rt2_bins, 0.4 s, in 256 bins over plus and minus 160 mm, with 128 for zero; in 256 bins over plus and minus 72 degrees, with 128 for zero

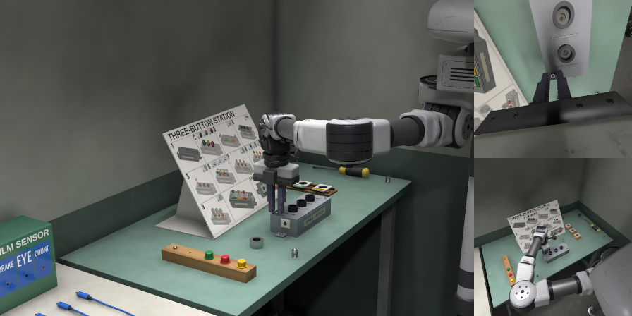R 623 141 65, 0 0 -100, -100 -6 0, 15. Camera -208 1552 675, 54 -80 -28, -83 -56 -1

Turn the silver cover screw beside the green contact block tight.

0 128 128 128 129 128 219 220
